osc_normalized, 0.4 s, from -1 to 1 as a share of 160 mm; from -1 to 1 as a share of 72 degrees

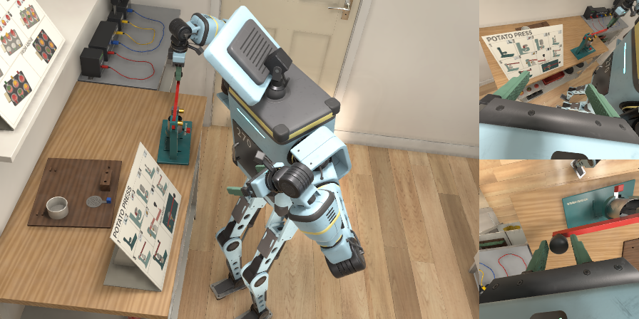R 106 -530 243, 1 -1 -100, 53 85 0, 44. L 308 254 445, 16 -76 -63, -97 -25 5, 110. Base. Camera 974 1062 1533, -44 -57 -70, -84 54 10

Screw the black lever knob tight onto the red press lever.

[0.000, 0.000, 0.000, 0.000, 0.000, 0.003, 0.36, 0.000, 0.000, 0.000, 0.000, 0.000, 0.000, -1.00, 0.000, 0.000, 0.000]
